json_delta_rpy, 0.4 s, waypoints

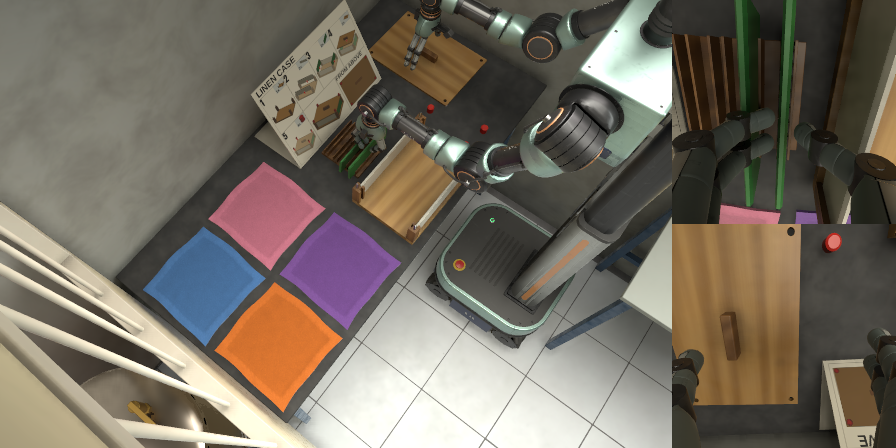R 585 -124 963, 0 0 -100, 0 100 0, 126, tips 0 -75 146, 12 74 147, -12 74 147. L 539 215 893, 6 0 -100, -100 0 -6, 15, tips 0 17 146, 12 -15 147, -12 -16 147. Base. Camera 62 920 2368, 25 -28 -93, -79 -62 -2

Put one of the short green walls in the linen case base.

{"right": {"position": {"x": 0.0, "y": -0.1, "z": -0.2}}, "left": {"position": {"x": -0.7, "y": -0.5, "z": -12.7}, "rotation": {"roll": 0.2, "pitch": -0.5, "yaw": 0.0}, "thumb": {"thumb_x": 0.0, "thumb_y": -0.3, "thumb_z": 0.0}, "index": {"index_x": 0.0, "index_y": 0.4, "index_z": 0.0}, "middle": {"middle_x": 0.0, "middle_y": -0.1, "middle_z": 0.0}}}
